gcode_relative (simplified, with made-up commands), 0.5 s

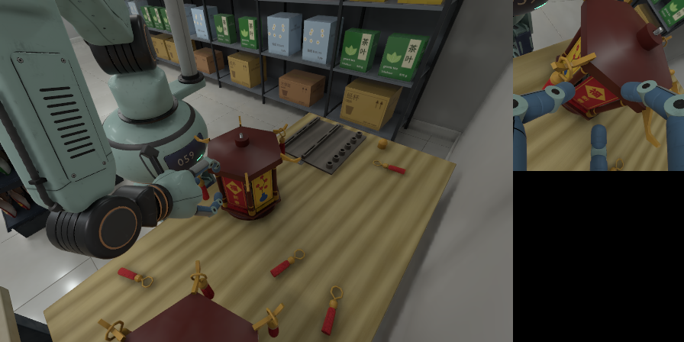R 298 -92 196, -21 81 -55, 93 34 15, 54, tips 0 -35 146, 30 17 147, -30 18 147. Base. Camera 615 -297 562, -47 55 -69, 81 59 -8

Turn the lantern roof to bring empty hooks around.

G91 G1 X3.2 Y55.6 Z39.5 A-24.6 B-9.8 C32.6 S54.2
